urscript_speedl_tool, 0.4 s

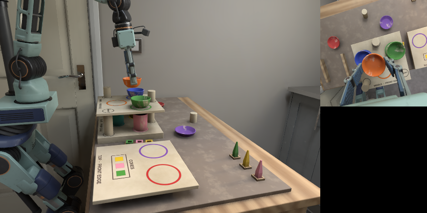R -110 146 847, 14 99 3, 24 0 -97, 73. Base. Camera 366, 1 30 95, 100 -2 0

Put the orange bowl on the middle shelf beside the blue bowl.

speedl(in_tool([-0.153, 0.060, 0.071, 0.00, 0.00, 0.00]), a=5)
rq_move(124)
set_base([0.000, 0.000, 0.000])
